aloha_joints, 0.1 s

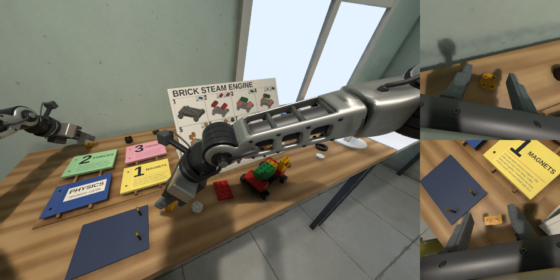R joints 106 11 -107 111 -90 35 16, 332 144 822, 3 62 -79, 100 -6 0, 56. L joints 80 73 -84 60 -80 45 -16, 563 597 797, 66 3 -75, 5 -100 0, 56. Torso joints 240. Base. Camera 128 10 1131, 82 9 -57, 11 -99 0
[1.399, 1.283, -1.474, 1.042, -1.399, 0.785, -0.275, 0.51, 1.855, 0.192, -1.860, 1.943, -1.563, 0.606, 0.280, 0.51, 0.240, 0.000, 0.000, 0.000]

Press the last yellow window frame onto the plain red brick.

[1.399, 1.281, -1.475, 1.041, -1.400, 0.788, -0.273, 0.51, 1.854, 0.192, -1.861, 1.943, -1.563, 0.606, 0.280, 0.51, 0.241, 0.000, 0.000, 0.000]
